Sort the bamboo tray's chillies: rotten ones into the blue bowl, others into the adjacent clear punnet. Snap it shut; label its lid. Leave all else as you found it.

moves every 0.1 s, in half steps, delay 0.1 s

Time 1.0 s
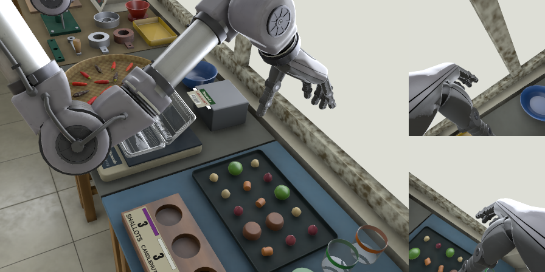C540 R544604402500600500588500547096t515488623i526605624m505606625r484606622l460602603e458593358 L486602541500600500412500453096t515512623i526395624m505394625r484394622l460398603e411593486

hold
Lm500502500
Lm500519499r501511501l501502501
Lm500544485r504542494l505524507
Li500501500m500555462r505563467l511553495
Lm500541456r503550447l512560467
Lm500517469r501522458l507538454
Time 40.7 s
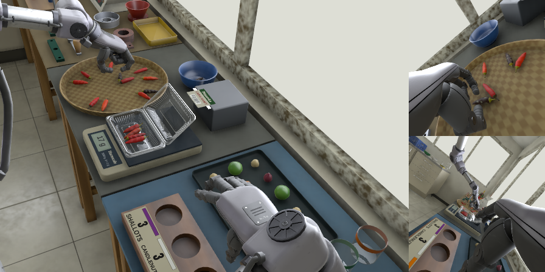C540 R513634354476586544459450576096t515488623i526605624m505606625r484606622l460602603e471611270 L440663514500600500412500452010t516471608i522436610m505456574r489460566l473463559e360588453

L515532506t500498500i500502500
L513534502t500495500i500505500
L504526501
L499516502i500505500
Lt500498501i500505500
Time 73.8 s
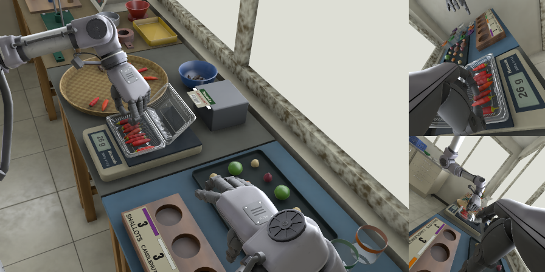C540 R513634354476586544459450576096t515488623i526605624m505606625r484606622l460602603e471611270 L460656448500600500427500568010t515471608i522437610m505456571r489460563l473462558e372608432

hold
Ll500500501
L498496503t500501500i500499500
L495480514500496500500
L490470535500492500500
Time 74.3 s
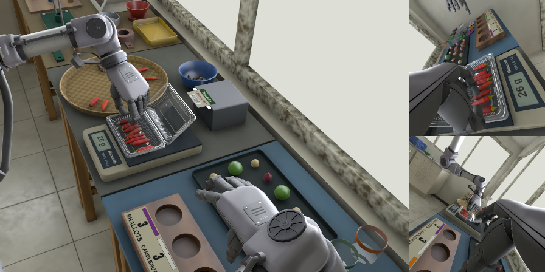C540 R513634354476586544459450576096t515488623i526605624m505606625r484606622l460602603e471611270 L460655449500600500426501567010t515471608i522436610m505457574r489460566l473462559e371607434

L480480571500482500500
L471494604500472500500
L468502619500466500500
L472504620501466498500
L478504619501468498500
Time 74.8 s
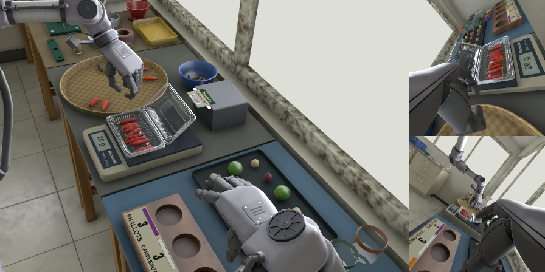C540 R513634354476586544459450576096t515488623i526605624m505606625r484606622l460602603e471611270 L453652476500600500412500547010t515471608i522436610m505457574r489460566l473462559e361588455

L479504620502468501500
L479502620502466501500
L479504620500466500500
L479506620500466500500
L481510618503466500500
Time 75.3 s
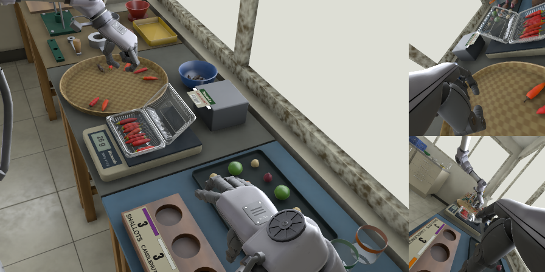C540 R513634354476586544459450576096t515488623i526605624m505606625r484606622l460602603e471611270 L447653508500600499402500517010t515471608i522436610m505457574r489460566l473462559e366582463

L482526617503466500500
L483540601502470501500
L488544577502476501500
L494536547502484501500
L497522522502492501500
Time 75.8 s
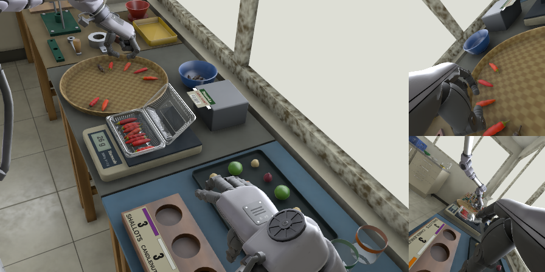C540 R513634354476586544459450576096t515488623i526605624m505606625r484606622l460602603e471611270 L443662533501600500400501492010t515471608i522436610m505457574r489460566l473462559e384587466

hold
hold
L501500498502500501500
hold
L503504500
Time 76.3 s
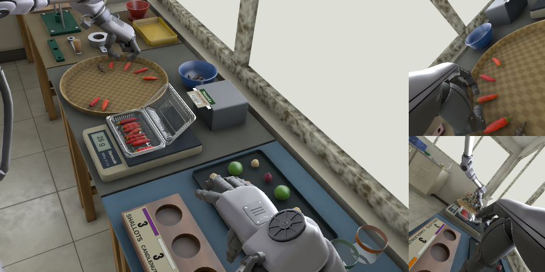C540 R513634354476586544459450576096t515488623i526605624m505606625r484606622l460602603e471611270 L443663534500600501400500491010t515471608i522436610m505457574r489460566l473462559e385588465

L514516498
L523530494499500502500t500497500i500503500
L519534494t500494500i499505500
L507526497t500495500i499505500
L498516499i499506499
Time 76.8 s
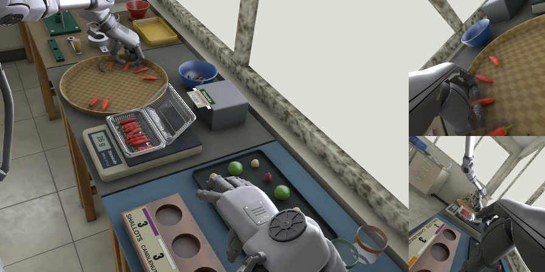C540 R513634354476587544459450576096t515488623i526605624m505606625r484606622l460602603e471611270 L446669533500600500400500491004t515468608i522440610m505457574r489460566l473462559e392590465

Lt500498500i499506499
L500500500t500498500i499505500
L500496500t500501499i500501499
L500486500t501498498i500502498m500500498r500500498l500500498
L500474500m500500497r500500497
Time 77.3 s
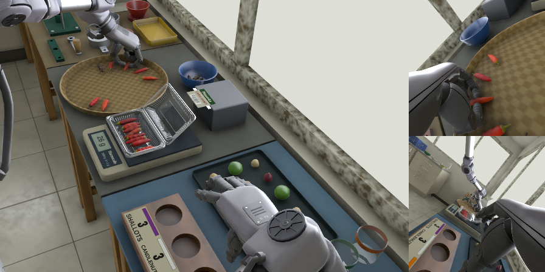C540 R513634354476586544459450576096t515488623i526605624m505606625r484606622l460602603e471611270 L446669533499600500400499491001t515467608i522445609m505457573r489460565l473462559e392590464

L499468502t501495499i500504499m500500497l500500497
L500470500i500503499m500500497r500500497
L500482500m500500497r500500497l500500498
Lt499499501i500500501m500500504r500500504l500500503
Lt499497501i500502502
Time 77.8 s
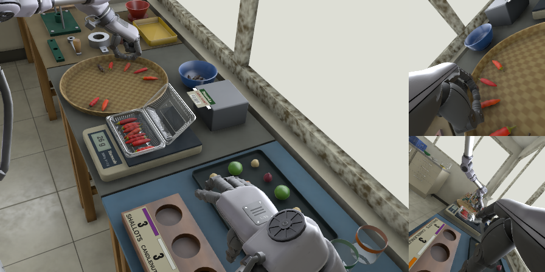C540 R513634354476586544459450576096t515488623i526605624m505606625r484606622l460602603e471611270 L446663533499600500400499491000t516462607i521448608m505457570r489460562l473462556e387589465

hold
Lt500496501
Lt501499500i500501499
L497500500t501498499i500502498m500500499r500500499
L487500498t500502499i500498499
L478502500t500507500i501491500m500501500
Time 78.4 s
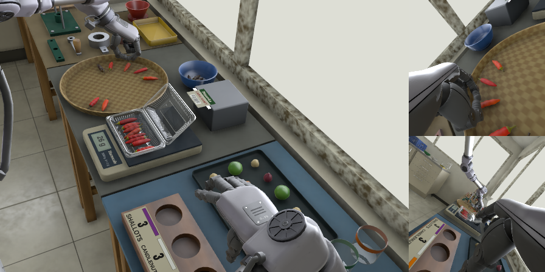C540 R513634354476586544459450576096t515488623i526605624m505606625r484606622l460602603e471611270 L445663533499600500400499491000t515460608i521449609m505456574r489460566l473462559e386589465

L483502500t500511501i501487500m500500501r500500501
L494500501t500509500r500500501
hold
hold
hold
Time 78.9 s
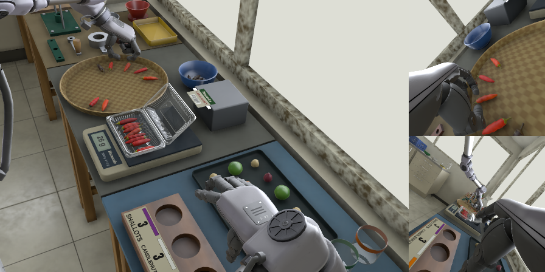C540 R513634354476586544459450576096t515488623i526605624m505606625r484606622l460602603e471611270 L443663533499600500400499491010t515471608i522436609m505457575r489460566l473462559e384588465

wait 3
L501500498
hold
hold
L501502498
L511516498500500497500
L519528497t500497500i500501500
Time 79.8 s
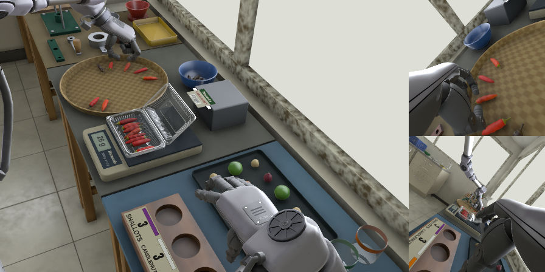C540 R513634354476586544459450576096t515488623i526605624m505606625r484606622l460602603e471611270 L443663532500600500400500491010t515471608i522436609m505457575r489460566l473462559e386589465

L517530497t500494500i499505500
L507528497
L500516500i499505500
L499504502i499505500
Lt500499500i499505500
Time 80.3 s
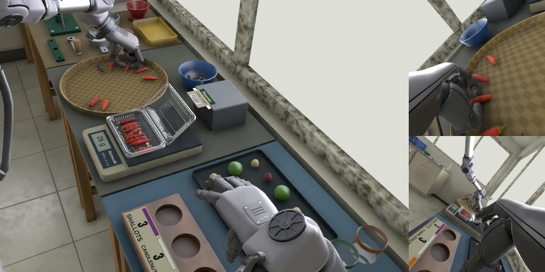C540 R513634354476586544459450576096t515488623i526605624m505606625r484606622l460602603e471611270 L446670532501600500400501491002t515466608i522441609m505457575r489460566l473462559e392591464

L500498500t500502500i500501500
L500488500t501499499i500501499m500500499r500500499
L498474499t501496498i500502498m500500497r500500497l500500497
L498468499
L500470500t500496498i499504498m500500497r500500497
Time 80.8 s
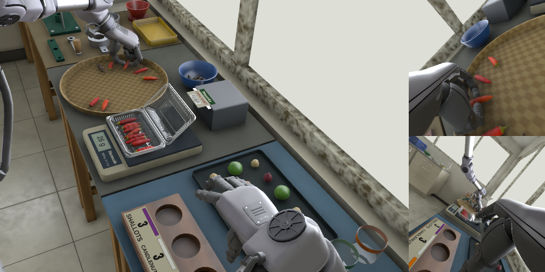C540 R513634354476586544459450576096t515488623i526605624m505606625r484606622l460602603e471611270 L446666532500600500400500491000t516466608i522444609m505456573r489460564l473462558e387590464

L502480501m500500497r500500497l500500498
Lm500500497l500500498
Lm500500497r500500497l500500498
Lm500500497l500499498
L500496497500502500500
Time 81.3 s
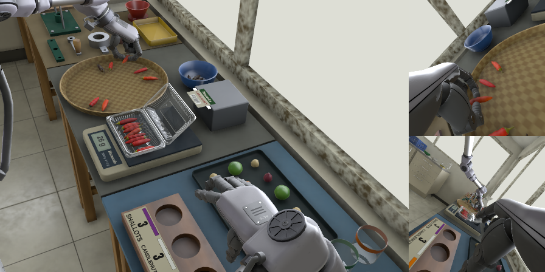C540 R513634354476586544459450576096t515488623i526605624m505606625r484606622l460602603e471611270 L446663532501600500400501491000t515465607i522445609m505456568r489460560l473462554e386589465

L502476487500508500500m500500497r500499498l500499498
L503456471500514500500
L506454436500520500500
L510462399500528500500
L513480377498530499500
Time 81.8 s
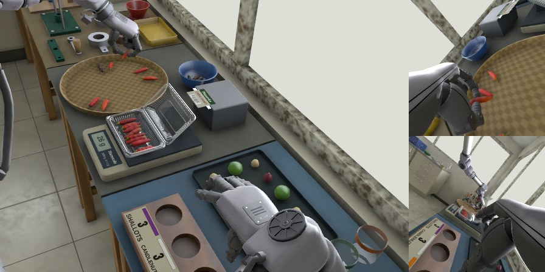C540 R513634354476586544459450576096t515488623i526605624m505606625r484606622l460602603e471611270 L447655525500600501400500501000t515465607i522445609m505456565r488459558l473461552e376585464

L516494372497528500500
L517498371497528500500
L517500368498530499500
L517500371498530499500
L520500370498530499500
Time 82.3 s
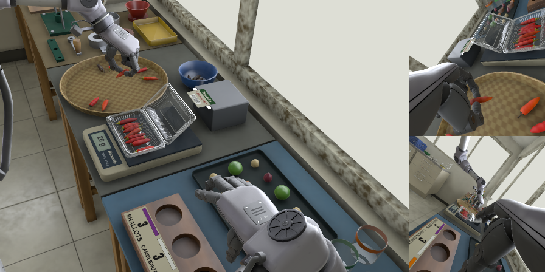C540 R513634354476586544459450576096t515488623i526605624m505606625r484606622l460602603e471611270 L451652487500600500405500530000t515465607i522445609m505456565r488459558l473461552e360584457

L529500371498530499500
L536500376499528502500
L543498376499528502500
L549498378500528500500
L550500384500528500500
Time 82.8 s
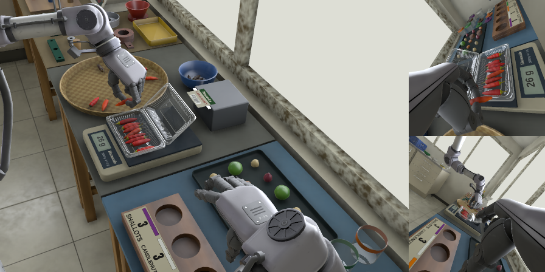C540 R513634354476587544459450576096t515488623i526605624m505606625r484606622l460602603e471611270 L460652453500600500416500555000t515465607i522445609m505456565r488459558l473461552e370608432

L547502391499526502500t501497500i500503499m500499500r500499500l500499500
L533514425497518500500t500499500i500501500m500499500l500499500
L515528464499510502500t500501500i500499500m500501500r500501500l500501500
L501522491m500501500r500501500l500501500
L500508500500500500500t500501499i500499499
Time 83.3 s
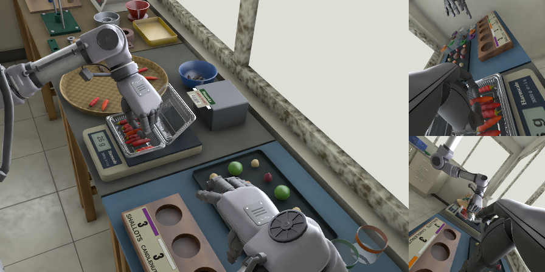C540 R513634353476587544459450576096t515488623i526605624m505606625r484606622l460602603e471611270 L469655433500600500427500568001t515466608i522444610m505456565r488458558l472461552e386618410

Lt500501500i500499500
L500500500t500503500i500497500
Lt500504500i500496500
Li500495500m500500503r500500503l500500502
Lm500500506r500501505l500501505
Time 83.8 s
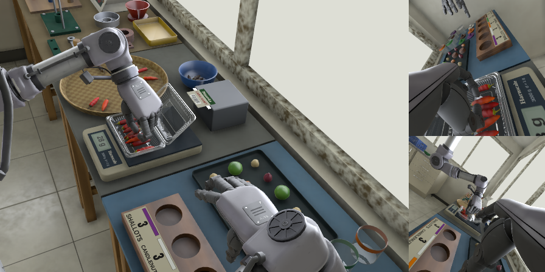C540 R513634354476586544459450576096t515488623i526605624m505606625r484606622l460602603e471611270 L469656433500600500427500568006t515470607i522440609m505457565r488459558l473461552e386618409

Lt501500501m500500506r500501506
L496490509t501501501i500498501m500500506r500501505l500501504
L489474526501498498500r500500503l500500503
L478472560502494497500r500500502
L461486595503490495500i500499500m500500501
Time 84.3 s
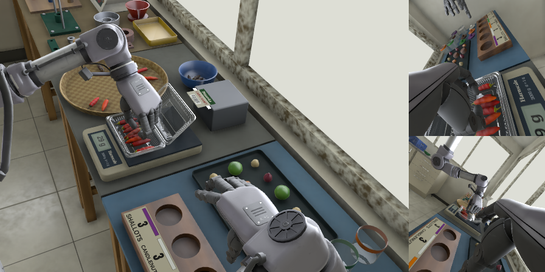C540 R513634354476586544459450576096t515488623i526605624m505606625r484606622l460602603e471611270 L467653437501600500426500567010t515471608i522436610m505457573r489460565l473462559e380615419

L451498619505488493500
L448504627505488493500
L458504629505486493500
L471504631507486493500
L485504633507486493500
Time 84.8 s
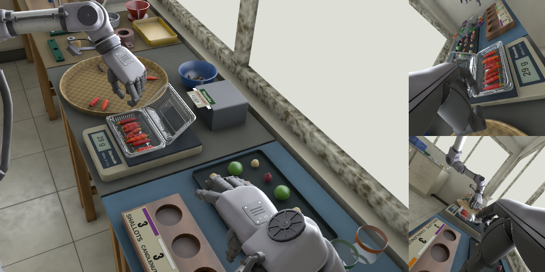C540 R513634354476586544459450576096t515488623i526605624m505606625r484606622l460602603e471611270 L456652470505600505419501558010t515471608i522435610m505457574r489460566l473462559e362590453

L498504633507486493500
L504504634507486493500
L506506634506486495500
L506516631506488495500
L507530629507486493500
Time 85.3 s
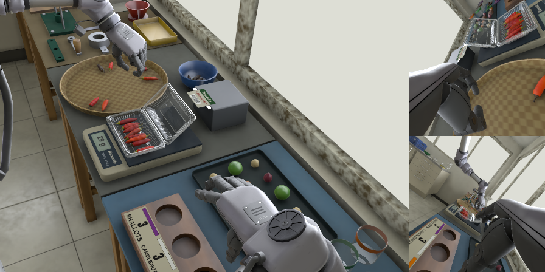C540 R513634354476586544459450576096t515488623i526605624m505606625r484606622l460602603e471611270 L455654507511599512412504547010t515471608i522435610m505457574r489460566l473462559e376588462

L506540607506488495500
L505546579507490497500
L504536547
L504518515
L502506501502500501500
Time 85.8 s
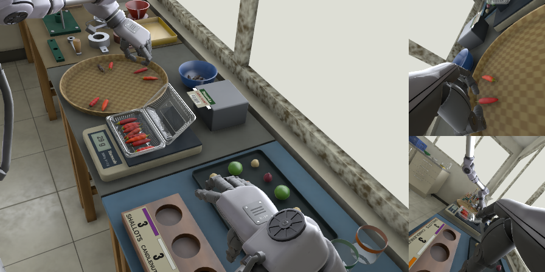C540 R513634354476586544459450576096t515488623i526605624m505606625r484606622l460602603e471611270 L456663529514598516408506540010t515471608i522435610m505457574r489460566l473462559e396589466

hold
hold
L512514494
L520528489t500498500i500502500
L516532491t500495500i500505500
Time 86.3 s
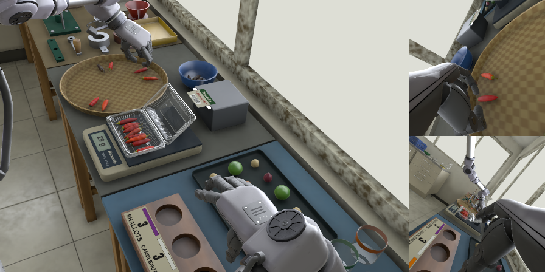C540 R513634354476586544459450576096t515488623i526605624m505606625r484606622l460602603e471611270 L458665528513598517408506540010t515471608i522435610m505457574r489460566l473462559e399591465

L505526496i500505500
L500514500i500505500
Lt500498500i500505500
Lt500498500i500505500
L498500499t500497500i500505500
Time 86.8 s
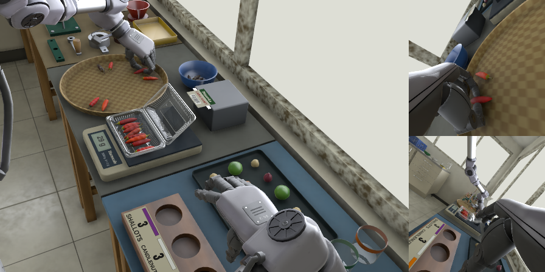C540 R513634354476586544459450576096t515488623i526605624m505606625r484606622l460602603e471611270 L459669527513598517408506540001t516466609i522443610m505457574r489460566l473462559e402591464

L497488500t500500499i500501499
L498476499t501498498i500503498m500500498r500500498l500500498
L500468500t501497498i500503497m500500497r500500497
L500470500t501495498i500504498m500500497r500500497l500500497
L500482500m500500497r500500497
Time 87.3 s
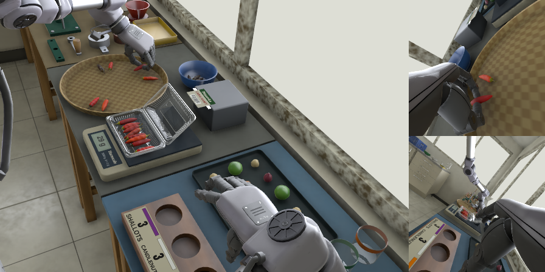C540 R513634354476586544459450576096t515488623i526605624m505606625r484606622l460602603e471611270 L459664527513598517408505540000t516466608i522445609m505457571r489460564l473462557e396591464

Lm500500497r500500497l500500498
Lt500497499m500500497r500500497l500500498
Lt500498499i500502499m500500497r500499498l500499498
L501496498m500499499
L500476490500502500500
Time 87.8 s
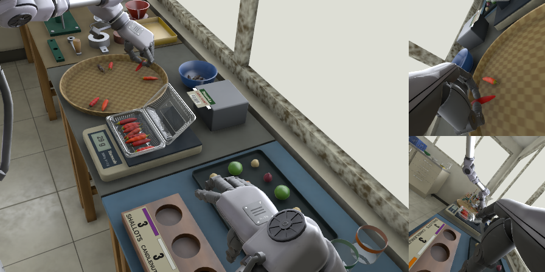C540 R513634354476586544459450576096t515488623i526605624m505606625r484606622l460602603e471611270 L459663527513598517408505540000t515465608i522445609m505457567r489459560l473462554e396591464

L497458473502506501500
L492454438502510501500
L489464404500512500500
L488480382498514499500
L488494377498514499500i500503499
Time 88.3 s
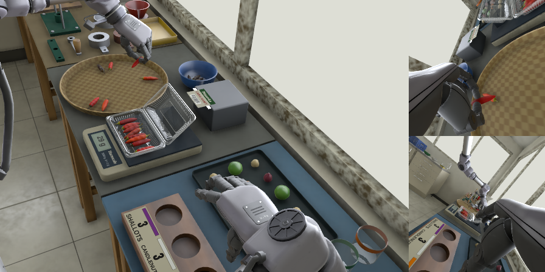C540 R513634354476586544459450576096t515488623i526605624m505606625r484606622l460602603e471611270 L458653515513598517411504546000t515465608i522445609m505456567r488459559l473461554e378589462

L489498373498514499500t501497499i500504498
L490500378498514499500t501496499m500500499r500499499
L493500378498514499500i500504498m500500498l500499499
L497500378498514499500r500499499
L510500378497514500500
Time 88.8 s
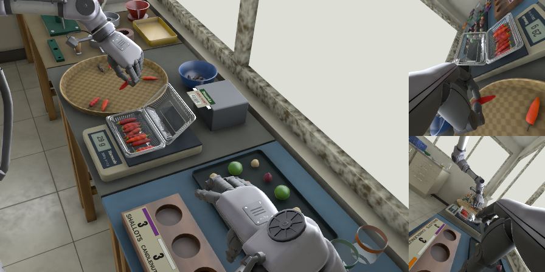C540 R513634354476586544459450576096t515488623i526605624m505606625r484606622l460602603e471611270 L455652478516598515419504558000t516465608i522445610m505456566r488458559l472461553e357587453

L524502382497514500500t500497499i500503499
L534502385500512500500m500500501r500501501l500501501
L539502395500512500500t500498499i500502499
L529514430t500499499i500501499r500500501l500500501
L513524470500504500500t500501500i500499500m500500499r500499499l500499499
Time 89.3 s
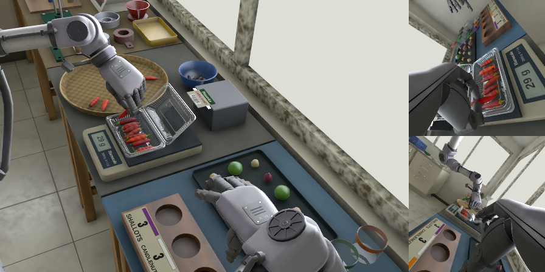C540 R513634353476587544459450576096t515488623i526605624m505606625r484606622l460602603e471611270 L463653447518598513426505567000t515465608i522445610m505456566r488459559l473461554e365608426

L503520492m500500499
Lt500502500i500498500
L500502500t500504500i500494500m500501504r500501503l500501503
Lt500506500i501493500m500500506r500501505l500501504
Lt500503500m500500506r500501505l500501504
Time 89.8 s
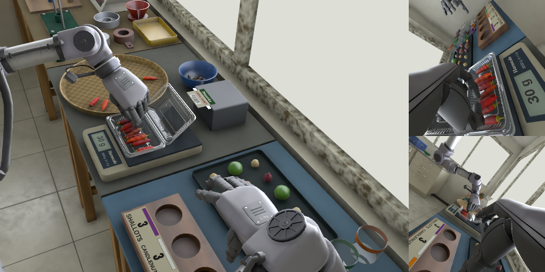C540 R513634354476586544459450576096t515488623i526605624m505606625r484606622l460602603e471611270 L464656445518598513426505568004t515468608i522441610m505457568r488459560l473461554e367610422

Lm500500504r500501504l500501503
L497490505499498502500i500498500m500500503r500501503l500501503
L489474512497492500500t500502500i500498500
L479472527496476499500
L464488541493456503500
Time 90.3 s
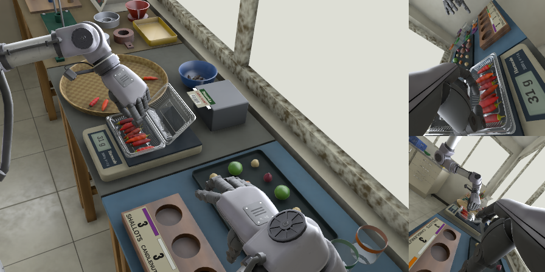C540 R513634354476586544459450576096t515488623i526605624m505606625r484606622l460602603e471611270 L462653447517598512423505564010t515471608i522436610m505456574r489460565l473462559e362605428

L457500548490442503500
L454504551490436503500
L455506554490436503500
L455508554490436503500
L456512552492436501500
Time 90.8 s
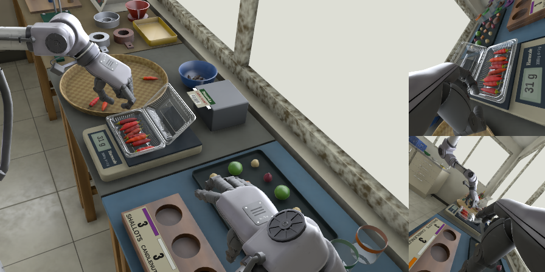C540 R513634354476586544459450576096t515488623i526605624m505606625r484606622l460602603e471611270 L450653461507599510401506514011t515472608i522435610m505456574r489460566l473462559e346591435

L457518551492436501500
L458526549490436503500
L460534547490436503500
L463536542492440504500
L469532534493450503500
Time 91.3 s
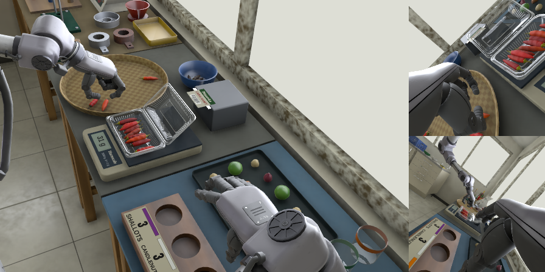C540 R513634354476586544459450576096t515488623i526605624m505606625r484606622l460602603e471611270 L439659474501600502410502456011t515472608i522435610m505456574r489460566l473462559e343590432

L482522522496468502500
L492510511
L498504503
hold
hold
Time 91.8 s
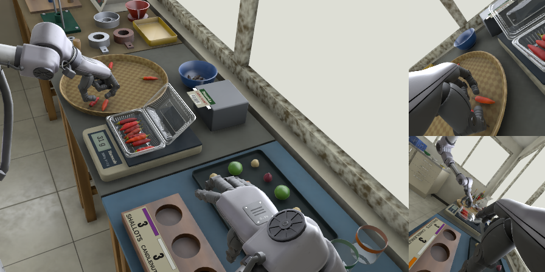C540 R513634354476586544459450576096t515488623i526605624m505606625r484606622l460602603e471611270 L435663477500600499421500439011t515472608i522435610m505456574r489460566l473462559e344592430

L509514504
L518528510503498500500t500497500i500502499
L514532508t500494500i499506499
L506526502
L499516502i499505500
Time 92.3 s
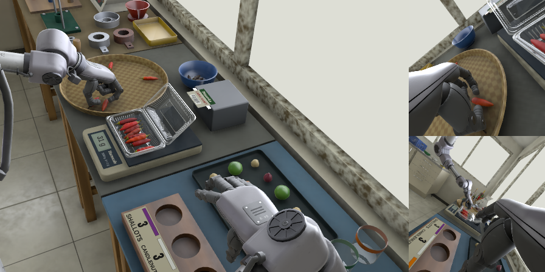C540 R513634354476587544459450576096t515488623i526605624m505606625r484606622l460602603e471611270 L438669479500600500421500439006t515469608i522439609m505456574r489460566l473462559e350599425

Li499504500
Lt500498500i499504500
L500498500t500502500i500501500
L498486499t501499499i500502499m500500499r500500499l500500499
L500474500t501497498i500503498m500500497r500500497l500500497
